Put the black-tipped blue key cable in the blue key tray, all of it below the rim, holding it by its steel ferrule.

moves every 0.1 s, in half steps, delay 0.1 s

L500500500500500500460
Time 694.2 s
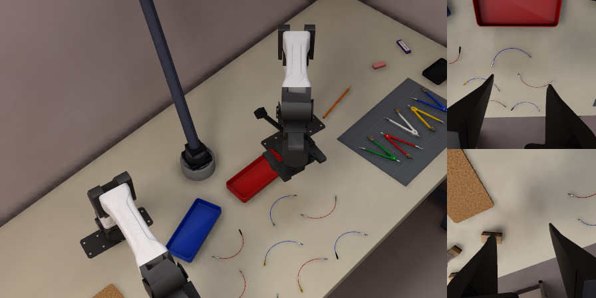C552 R450842400500600502585499553075 L521829495499600501585500553075

L512500491500496500460
L531500479498490499460
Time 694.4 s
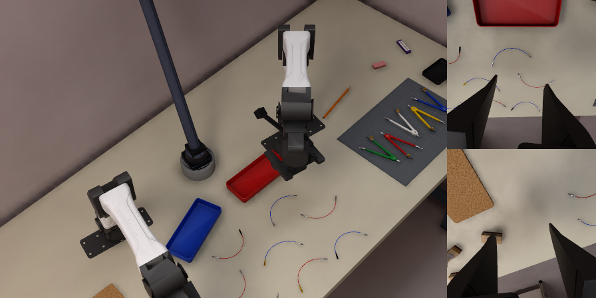C552 R450842400500600502585499553075 L522829494499600501584500554044

L557504461498482499500
L580508444499476497500
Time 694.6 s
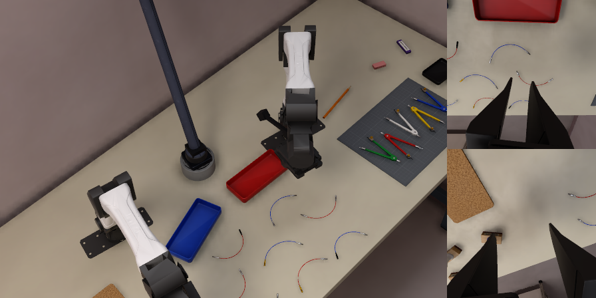C552 R450842400500600502585499553075 L526829492500600501581500558026

L596518432501470498500
L600526429499470497500
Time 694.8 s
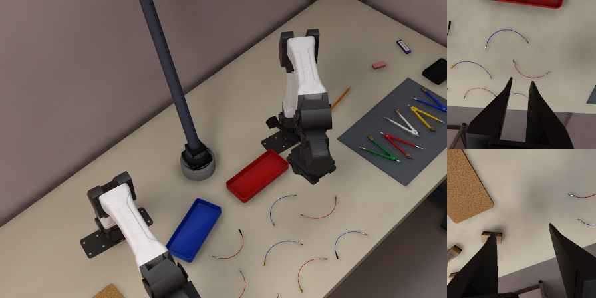C552 R450842400500600502585499553075 L535831485500600501575499566026

L598538433498470499500
L597548437498472499500
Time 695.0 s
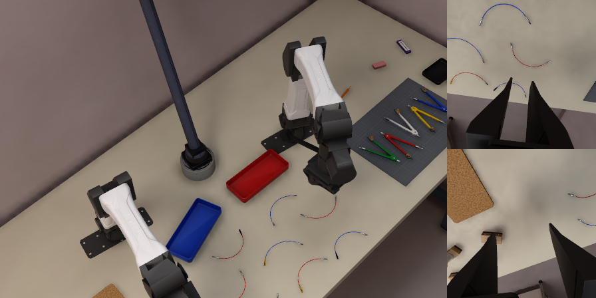C552 R450842400500600502585499553075 L544834478501600500568499574026

L594560440500474500500
L589568442500476500500
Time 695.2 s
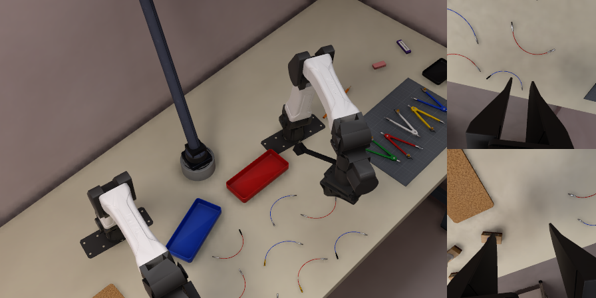C552 R450842400500600502585499553075 L551838474501600500562500578026

L582576444500476500500
L575582450499476502500
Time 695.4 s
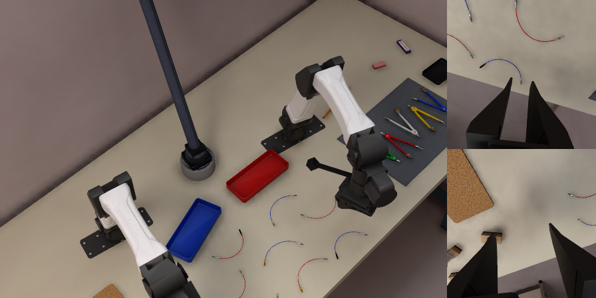C552 R450842400500600502585499553075 L559845468501600500556499583026

L564578457499478502500
L549564469499482502500
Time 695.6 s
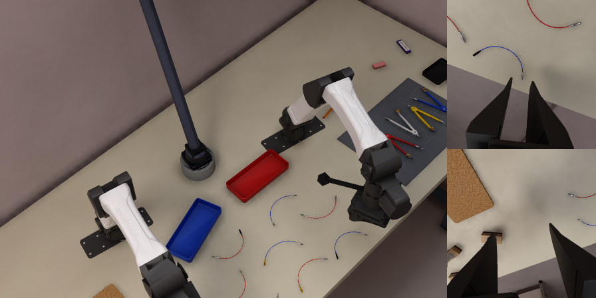C552 R450842400500600502585499553075 L566853464500600500549500587026

L531542479
L517522489
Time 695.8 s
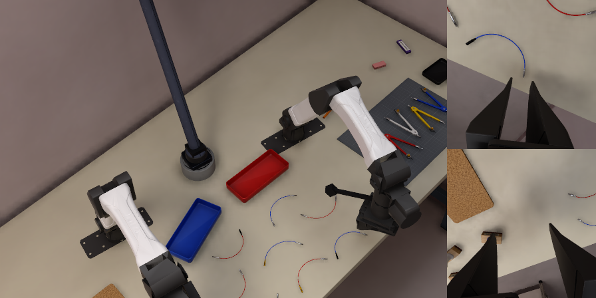C552 R450842400500600502585499553075 L570858461500600500545500589026

hold
L504506495500498500500
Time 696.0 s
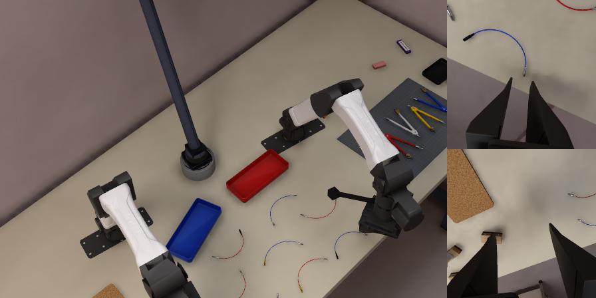C552 R450842400500600502585499553075 L571859461501600501546499589026

hold
L504506495500498500492
L503518499500494500500
